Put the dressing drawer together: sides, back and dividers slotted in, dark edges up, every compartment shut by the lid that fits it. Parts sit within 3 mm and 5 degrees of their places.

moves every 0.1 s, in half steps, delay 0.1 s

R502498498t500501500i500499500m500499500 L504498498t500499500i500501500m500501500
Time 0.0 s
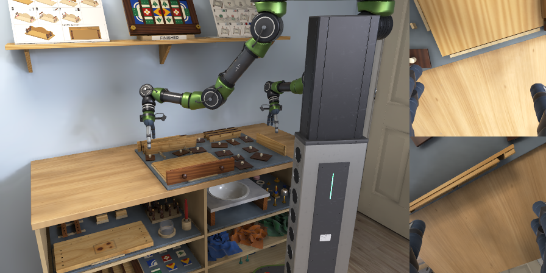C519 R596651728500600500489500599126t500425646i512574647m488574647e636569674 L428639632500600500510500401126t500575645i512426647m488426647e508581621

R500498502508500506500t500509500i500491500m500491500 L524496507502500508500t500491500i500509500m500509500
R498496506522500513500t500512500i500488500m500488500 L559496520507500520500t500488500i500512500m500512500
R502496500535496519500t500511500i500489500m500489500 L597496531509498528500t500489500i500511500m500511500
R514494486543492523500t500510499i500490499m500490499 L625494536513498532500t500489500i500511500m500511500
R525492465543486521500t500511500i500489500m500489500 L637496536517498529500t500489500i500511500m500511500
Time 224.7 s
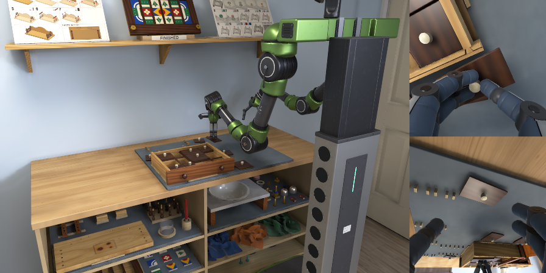C519 R565649766470586460580500440083t500449646i512549647m488550646e637611701 L503652688500600500502500600003t500511645i512492646m488490647e553633609

L420498379
L422498378
L422498378
L422498378500502500500
L422500380
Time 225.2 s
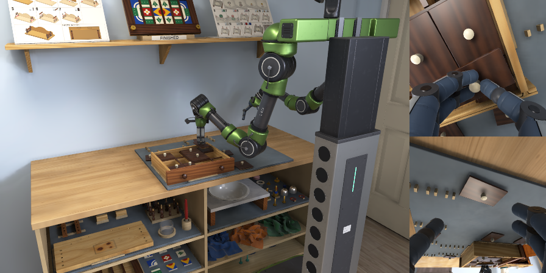C519 R565649766470587460580500440083t500449646i512549647m488550646e637610701 L486652663500600500502500600003t500511645i512492646m488490647e550634602

L422500382
L428502390
L435504402
L454512427t500496498i500502500m500506497
L470516453
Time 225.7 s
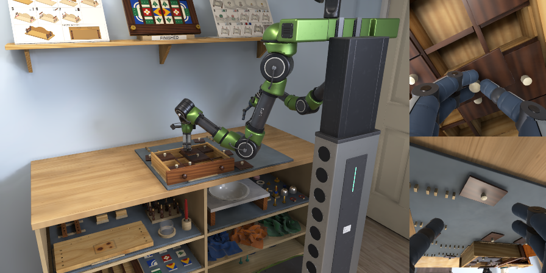C519 R565649765470587460580500440083t500449646i512549647m488550646e637610701 L471653641500600501503499600003t500511645i512492646m488490647e544633598

L487514476
L496506488i500501500m500505498
Lt500497499m500504499
hold
hold
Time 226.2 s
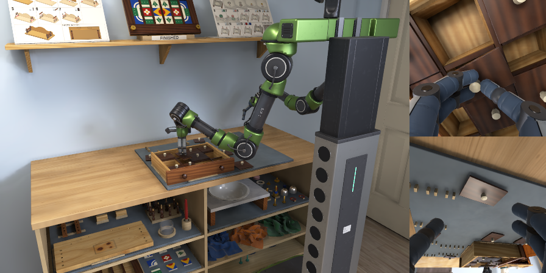C519 R565649766470587460580500440083t500449646i512549647m488550646e637610701 L468655637500600500503500600003t500511645i512492647m488490647e544633597

L502498500
hold
L504498502
hold
hold
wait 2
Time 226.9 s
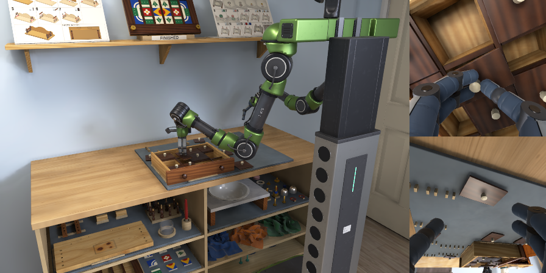C519 R565649766470587460580500440083t500449646i512549647m488550646e637610701 L468655637500600500503500600003t500511645i512492647m488490647e544633597

L504502500496508502500
L504508502494514502500
L504518502494512502500
L504524500
L504528500498502502500
L502526498t500498499m500504498
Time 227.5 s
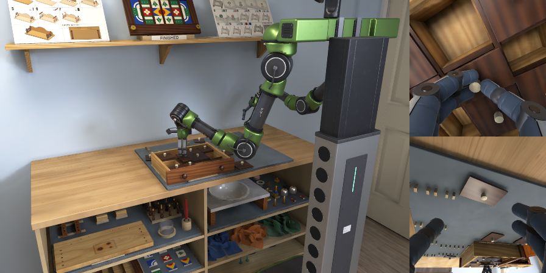C519 R565649766470587460580500440083t500449646i512549647m488550646e637610701 L468658637499600497509503600003t500511645i512492647m488490647e545633597

Lt500499500i500501500m500501500
Lt500501500i500499500m500499500
Lt500502500i500497500m500497500
Lt500503500i500496500m500496500
Lt500505500i500495500m500496500
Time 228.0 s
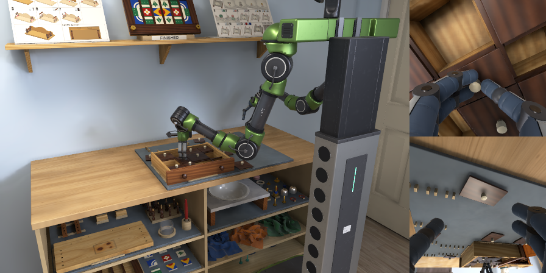C519 R565649765470587460580500440083t500449646i512549647m488550646e637610701 L468661637498600497509503600007t500513645i512491647m488488647e545633597

Lt500505500i500492500m500496500
Li500494500
Li500496500
Lt500500501i500499500
hold
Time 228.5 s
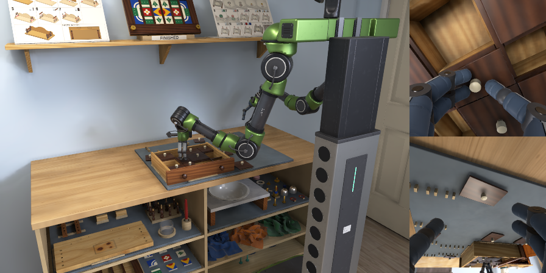C519 R565649766470587460580500440083t500449646i512549647m488550646e637610701 L468661637498600497509503600017t500518646i512483647m488483647e546633597

L502498500
L502496500
L506478500
L510458500t500500499
L518454501
L532464503
L566480510
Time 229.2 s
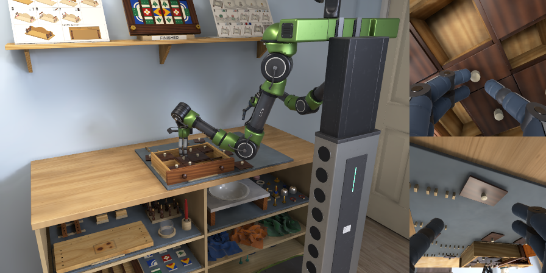C519 R565649766470587460580500440083t500449646i512549647m488550646e637610701 L471655638498600497509503600017t500517645i512483647m488483647e545633597

L603490515
L631496520502500498500
L643498521
L647498521
L647500519502498498500
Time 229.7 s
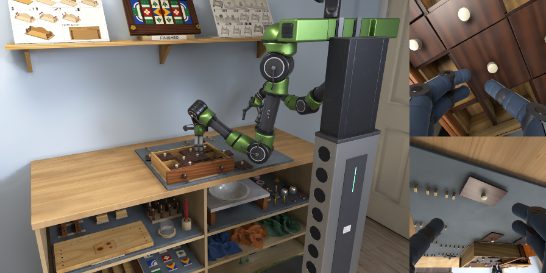C519 R566649766470587460580500440083t500449646i512549647m488550646e637610701 L498654642499600498509502600017t500517645i512483647m488483647e564637593

L645502519
L645502519
L645502521502500498500
L641504519
L629512518
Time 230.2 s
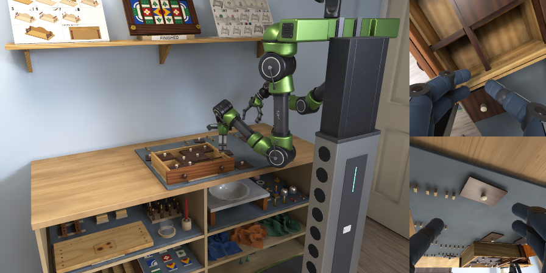C519 R566649766470587460580500440083t500449646i512549647m488550646e637610701 L527655646499600498508502600017t500517645i512483647m488483647e583636580

L613522514
L594536511502500498500
L576546510
L548538504
L526522501502500500500
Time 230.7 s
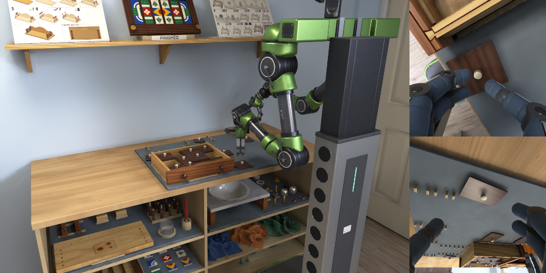C519 R566649766470587460580500440083t500449646i512549647m488550646e637610701 L543661649500600499508501600017t500517645i512483647m488483647e589633565

hold
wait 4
L500500498
hold
hold
L498530498502498500500
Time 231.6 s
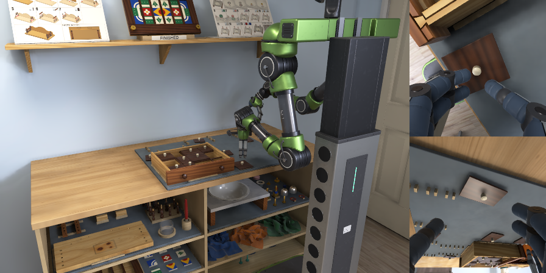C519 R565649766470587460580500440083t500449646i512549647m488550646e637610701 L544663649500600499508501600017t500517645i512483647m488483647e589632563

L496556500t500497501i500505500m500505500
L496568498t500496501m500506500
L498556498i500506500
L500534498t500494500i500506500m500506500
Lt500494500i500506500m500506500
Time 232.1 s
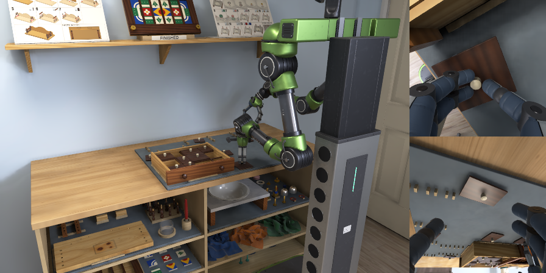C519 R565649766470587460580500440083t500449646i512549647m488550646e637610701 L543673649500600500507500600007t500513646i512489647m488489647e591631561

Lt500496500i500506500m500506500
L502500498t500497499i500502499m500503499
L500472498t500494496i500504497m500505497
L498438498
L492404496t500492497i500506498m500507497
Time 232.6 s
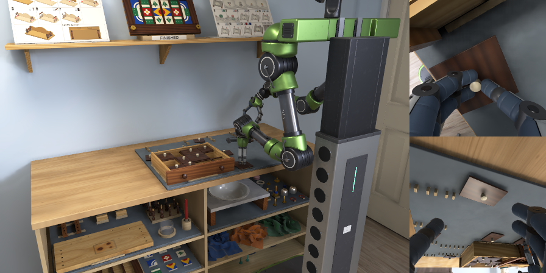C519 R565649766470587460580500440083t500449646i512549647m488550646e637610701 L543668649500600500508500600003t500511645i512492646m488490647e591631562

L486392494i500505499
L480410493
L472438491
L444464486
L413480479500498500500
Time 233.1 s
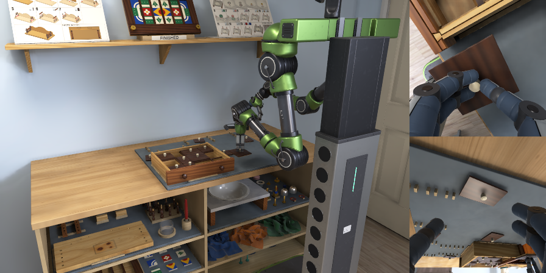C519 R566649766470587460580500440083t500449646i512549647m488550646e637610701 L538654648500600500508500600002t500510646i512492647m488490647e588634570

L387488472
L373494468
L367496466498498500500
L367496466
L365496466
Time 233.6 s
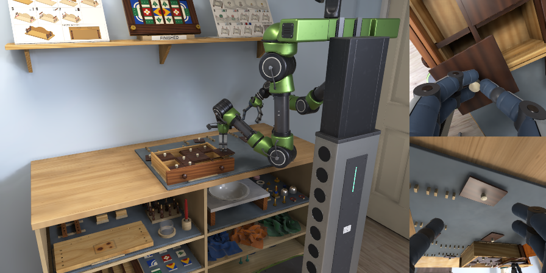C519 R565649766470587460580500440083t500449646i512549647m488550646e637610701 L510652642501600500506500600002t500510646i512492647m488490647e577637586

L367496466500498502500
L365498466
L367498466500498502500
L367498468
L367498468500498502500
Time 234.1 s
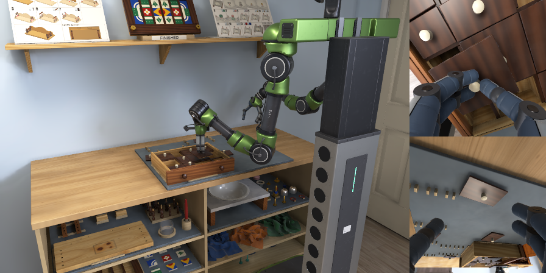C519 R565649766470587460580500440083t500449646i512549647m488550646e637610701 L482652635500600500505500600002t500510646i512492647m488490647e557636594

L369498468
L373498468500498500500
L383500470500498500500
L395504473
L421510481500498502500
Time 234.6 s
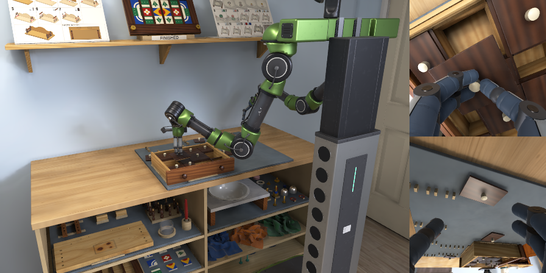C519 R565649765470587460580500440083t500449646i512549647m488550646e637610701 L459653630501600500504499600002t500510646i512492647m488490647e536630596

L450514488
L476512493
hold
hold
hold
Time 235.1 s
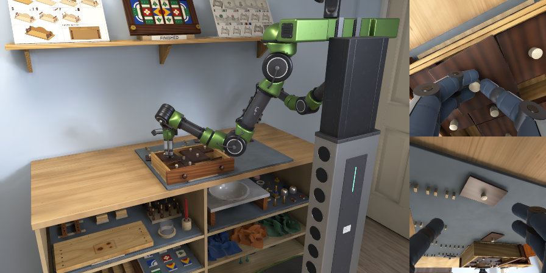C519 R565649765470587460580500440083t500449646i512549647m488550646e637610701 L452655628500600500503500600002t500510646i512492647m488490647e532628596

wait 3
L504496500
hold
hold
L504498500
hold
hold
R531484515500498500500 L504502502496508502500
R559470530500494500500 L506508504494514504500
R586456545500492500500 L506516504494514502500
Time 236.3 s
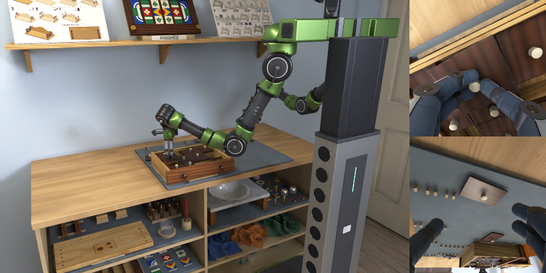C519 R567648766470587460580500440083t500449646i512549647m488550646e638610702 L453655629500600500505500600002t500510646i512492647m488490647e532628596

R594452551500490500500 L506524502
R594452549498490500500 L504526500
R586456545500490500500 L502526498500502502500t500495498i500503499m500506498
R559470528 Lt500498500i500501500m500502500
R533482515 Lt500501500i500499500m500499500
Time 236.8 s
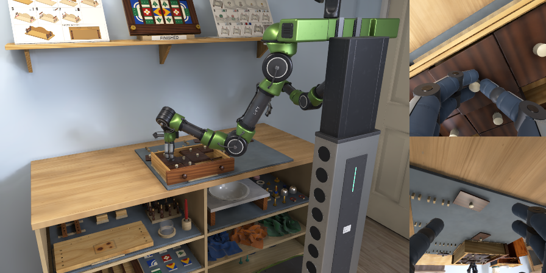C519 R585639776473586458584500445083t500449646i512549647m488550646e645605710 L453660629499600497510503599002t500510646i512492647m488490647e533629596

Lt500502500i500498500m500498500
Lt500503499i500496499m500497499
Lt500505500i500495500m500496500
L502498500t500506500i500491500m500494499
Lt500504500i500494500
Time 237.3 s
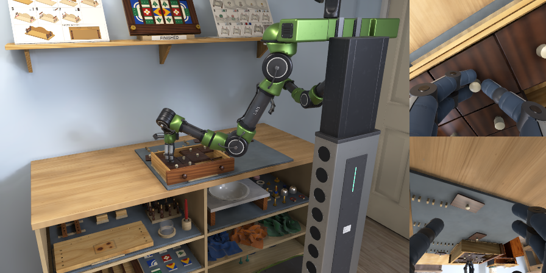C519 R587638778473587458584500446083t500449646i512549647m488550646e645604711 L453661629498600498511503599011t500515646i512488647m488486647e533629596

Lm500498500
Li500499500
Lm500501500
hold
L502494498
L504476500
L506458504
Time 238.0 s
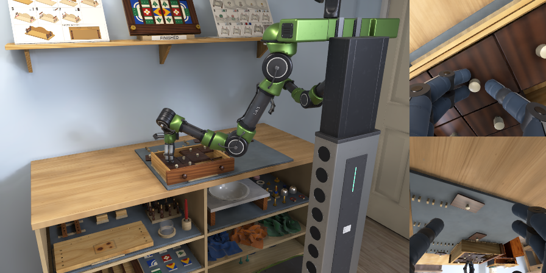C519 R587638778473587458584500446083t500449646i512549647m488550646e645604711 L453660629498600498511503599017t500518646i512483647m488483647e533629597

L512454510500502500500
L521464521500506500500
L544480547500514498500
L566490574500520498500
L585496593500524498500
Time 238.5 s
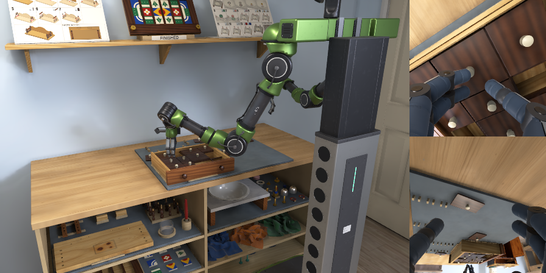C519 R587638778473587458584500446083t500449646i512549647m488550646e645604711 L457654634498600498515503599017t500518646i512483647m488484647e534629599

L593498603502526500500
L595500605502528500500
L598500607502530500500
L596500607502530500500
L596498607502530498500
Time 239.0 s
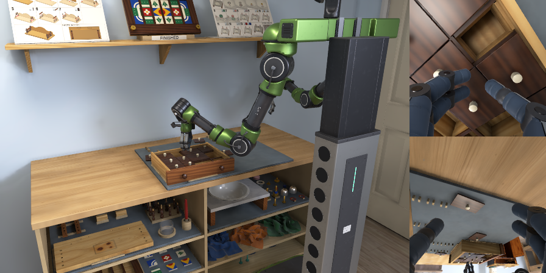C519 R587638778473587458584500446083t500449646i512549647m488550646e645604711 L476654655498600498534502594017t500518646i512483647m488484647e543632604

L596500607500528498500
L596500607500528498500
L596500607500528498500
L596500607502528498500
L598500607502528500500
